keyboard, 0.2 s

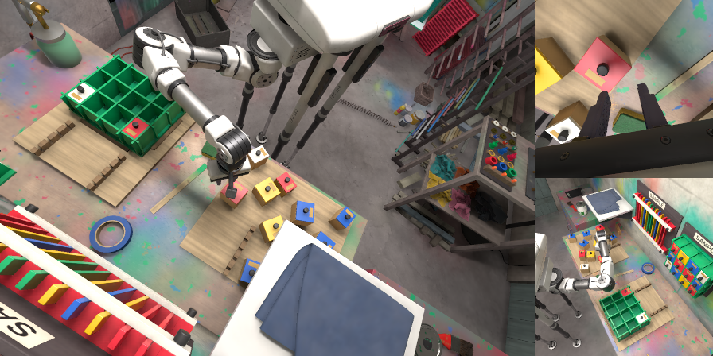R 33 726 271, -1 100 1, -95 -1 -31, 36. Base. Camera 1753, 21 91 36, 97 -22 0

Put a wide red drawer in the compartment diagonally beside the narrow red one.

> d20 f7 s11 q3
